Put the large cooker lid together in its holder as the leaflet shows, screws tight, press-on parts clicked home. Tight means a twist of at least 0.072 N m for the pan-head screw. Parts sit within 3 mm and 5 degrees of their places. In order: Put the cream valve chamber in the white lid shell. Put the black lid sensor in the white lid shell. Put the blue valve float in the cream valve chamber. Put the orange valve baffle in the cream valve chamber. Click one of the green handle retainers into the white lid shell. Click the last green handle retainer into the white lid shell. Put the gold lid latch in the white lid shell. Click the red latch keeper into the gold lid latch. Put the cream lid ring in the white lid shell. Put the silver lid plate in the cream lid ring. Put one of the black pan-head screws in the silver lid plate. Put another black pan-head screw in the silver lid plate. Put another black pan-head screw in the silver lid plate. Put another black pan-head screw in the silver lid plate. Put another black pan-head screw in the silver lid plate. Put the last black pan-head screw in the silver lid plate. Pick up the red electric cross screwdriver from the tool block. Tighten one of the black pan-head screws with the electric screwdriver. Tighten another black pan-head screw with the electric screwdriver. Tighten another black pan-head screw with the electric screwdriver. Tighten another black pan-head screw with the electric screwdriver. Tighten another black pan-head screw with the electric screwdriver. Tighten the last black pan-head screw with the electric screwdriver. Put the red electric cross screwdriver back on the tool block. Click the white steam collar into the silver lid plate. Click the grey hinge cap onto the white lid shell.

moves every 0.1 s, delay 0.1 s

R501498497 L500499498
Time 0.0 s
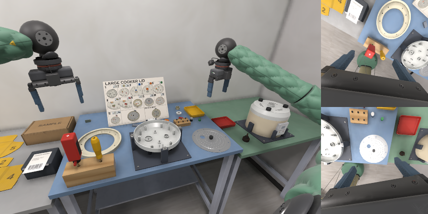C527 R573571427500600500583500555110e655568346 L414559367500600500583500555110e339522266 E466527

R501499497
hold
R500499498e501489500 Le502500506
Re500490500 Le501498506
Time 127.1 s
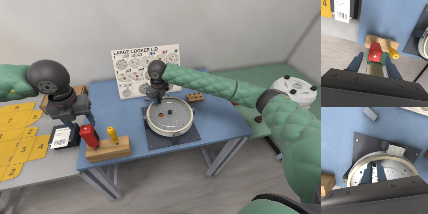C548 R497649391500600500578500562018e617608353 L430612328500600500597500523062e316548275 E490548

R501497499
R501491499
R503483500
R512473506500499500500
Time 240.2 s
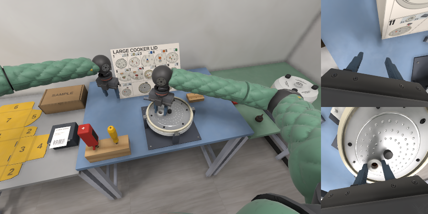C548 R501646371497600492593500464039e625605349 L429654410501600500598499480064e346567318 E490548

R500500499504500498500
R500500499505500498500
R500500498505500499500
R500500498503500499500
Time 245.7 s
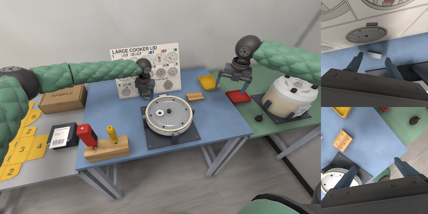C548 R585622389500600500593500464110e679570304 L478664420501600500598499480064e382576342 E490548

L499504499
L499509499500499500500
L499513499
R499498499 L499507500
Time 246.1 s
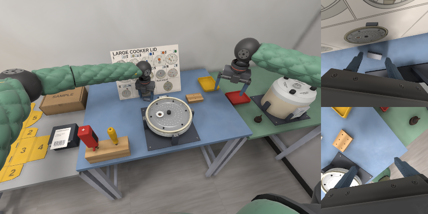C548 R585625389500600500593500464110e679571304 L478669420500600500598499480064e383579342 E490548

L499504499
L499502499
hold
hold
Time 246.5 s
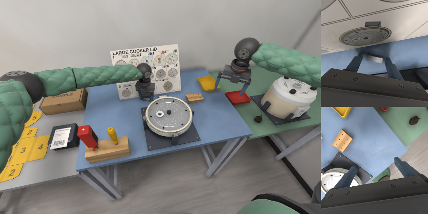C548 R585624388500600500593500464110e679571303 L477671420500600500598499481064e383580342 E490548

L500499498500500500460
L500499499500500500460
L499498499501500500460
L499498499501500500460
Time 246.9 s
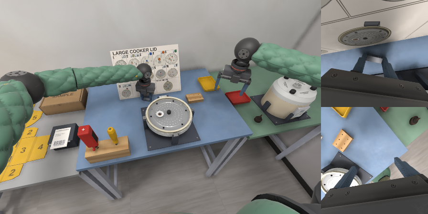C548 R585624388500600500593500464110e679571304 L478672421500600500598500481043e384580342 E490548

L499498498500500500490
L500498498500500500490
L499498499500500500490
hold
hold
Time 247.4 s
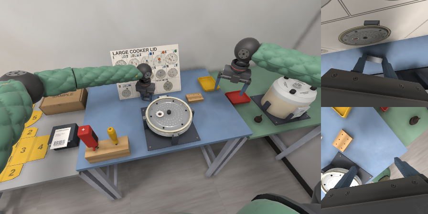C548 R585624388500600500593500464110e679571304 L478671420500600500598500481043e383580342 E490548

L500499499
hold
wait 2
L499492499
L500485498
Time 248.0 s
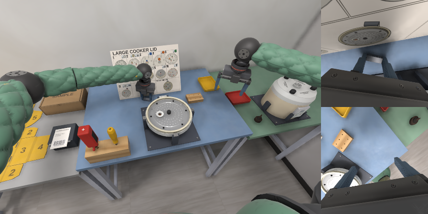C548 R585624388500600500593500464110e679571304 L478671420500600500598500481043e384580342 E490548

L504470496500498499500
L510459493500494500500
L517451489500489500500
L524452485500486500500
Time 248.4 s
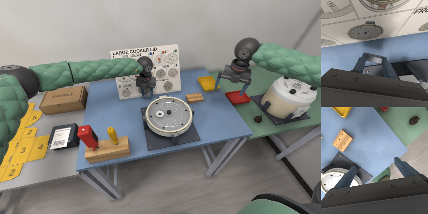C548 R585624388500600500593500464110e679571303 L481658419500600500599500487043e382575342 E490548

L529456483500484500500
L534461481499483500500
L536474480499485499500
L534488480500488499500
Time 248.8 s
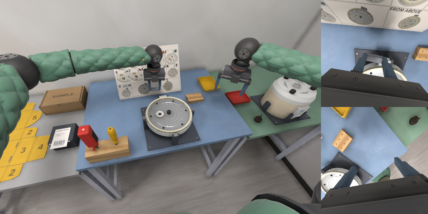C548 R585624389500600500593500464110e679571304 L494641412501600500599499510043e386567345 E490548

L526502484500492500500
L517512489500496500500
L507514494
L502510497
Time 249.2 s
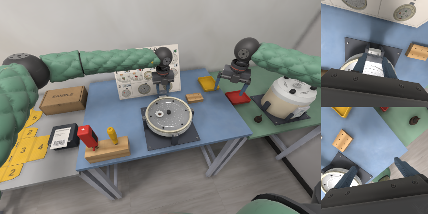C548 R584624389500600500593500464110e678571304 L504643406501600500598499520043e392568348 E490548

L499504499
hold
hold
hold
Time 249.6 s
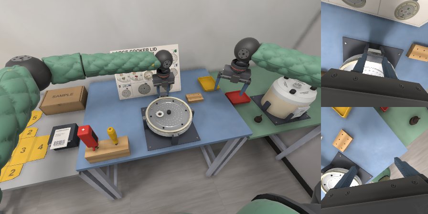C548 R584624388500600500593500464110e678571304 L504646406501600500598499520043e392570348 E490548

hold
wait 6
L499499499500499500500
L498499499
L498500499500499500500
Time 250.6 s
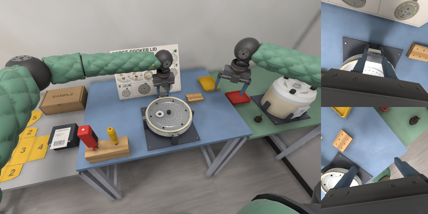C548 R584624388500600500593500464110e678571304 L504645406501600500598499521043e392570348 E490548

L498502499
L499504499
L499505499
L499504499
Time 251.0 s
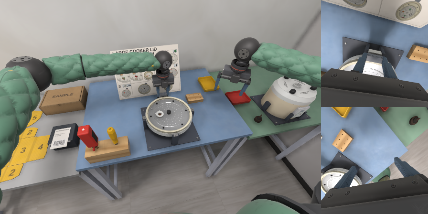C548 R584624388500600500593500464110e678571304 L504647406501600500598499522043e392571347 E490548

L499504498
L500505498
L499506499
L499498499
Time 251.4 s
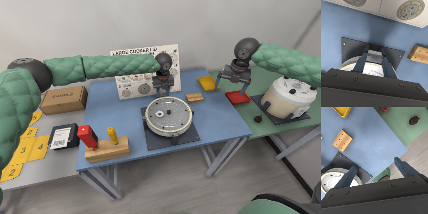C548 R584624389500600500593500464110e678571304 L504649406501600500598499522043e393572347 E490548

hold
hold
hold
hold
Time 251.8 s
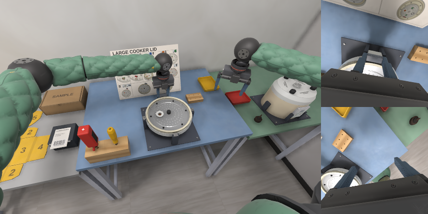C548 R584624389500600500593500464110e678571304 L504649407501600500598499522043e393572347 E490548

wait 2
L499501499
L499504499
L499506498
L499509498
L499510498
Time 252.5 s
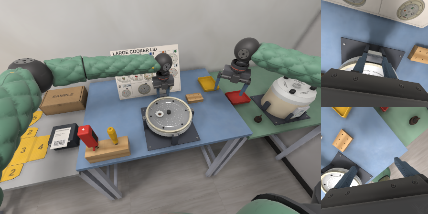C548 R584624389500600500593500464110e678571304 L504649407501600500598499522043e393572348 E490548

L499510499
L499511499
L499512499
hold
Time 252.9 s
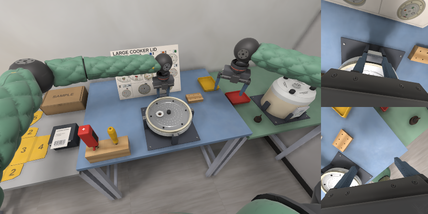C548 R584624389500600500593500464110e678572305 L504650407501600500598499522043e393573349 E490548

hold
L500500497
L500501495
L500501494
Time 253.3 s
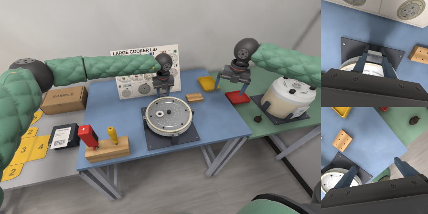C548 R584625389500600500593500464110e678572305 L504649407501600500598499522043e393573348 E490548

L499501494501500500510
L500501495500500500508
hold
hold
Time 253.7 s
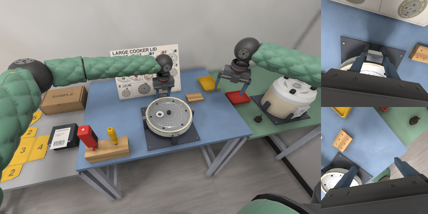C548 R584624388500600500593500464110e678571304 L504650405500600500598500521051e393573347 E490548

L499497499
L498488500
L497477499
L492465490
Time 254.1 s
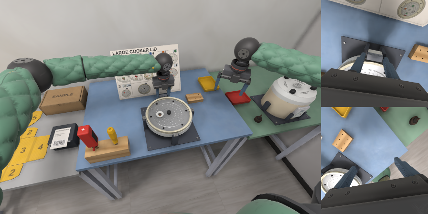C548 R584624388500600500593500464110e678571304 L504647405501600500598500522051e392572347 E490548

L485461478501500500540
L476463465500499500540
L469469456500500500540
L466476450500500500538
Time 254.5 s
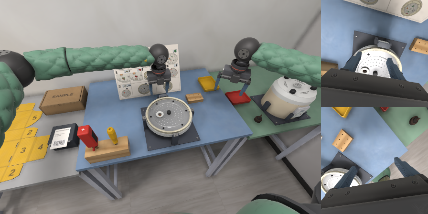C548 R584624388500600500593500464110e678571304 L497633395500600500598499522083e383564345 E490548

L465482448
L466487450
L470490455
L476494463
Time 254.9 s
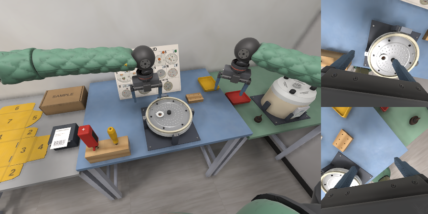C548 R585624389500600500593500464110e679571304 L483626375501600501598499522110e365560335 E490548

L482496473
L490498486
L497499495
hold
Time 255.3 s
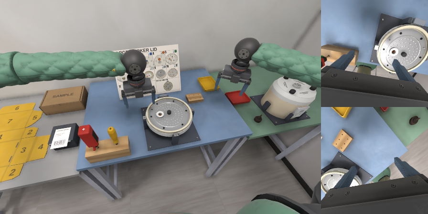C548 R585624389500600500593500464110e679571304 L477624366501600501598499522110e357559329 E490548

hold
hold
hold
hold
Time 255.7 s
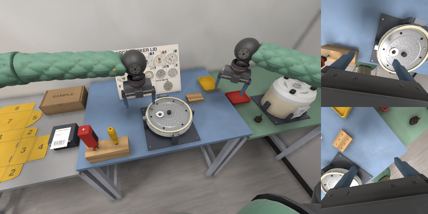C548 R585624389500600500593500464110e679571304 L477625366500600500598500522110e357559329 E490548

hold
hold
hold
hold
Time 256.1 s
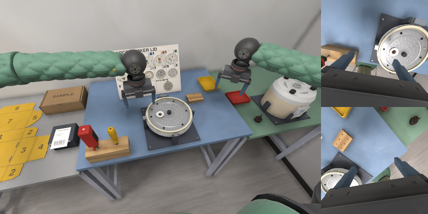C548 R585624389500600500593500464110e679571304 L477625366500600500598500522110e357559329 E490548

hold
hold
hold
hold
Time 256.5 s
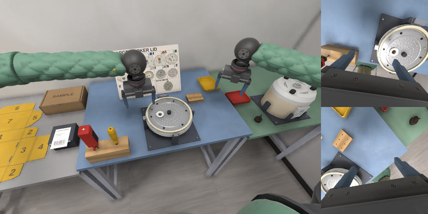C548 R585624389500600500593500464110e679571304 L477625366500600500598500522110e357559329 E490548

done
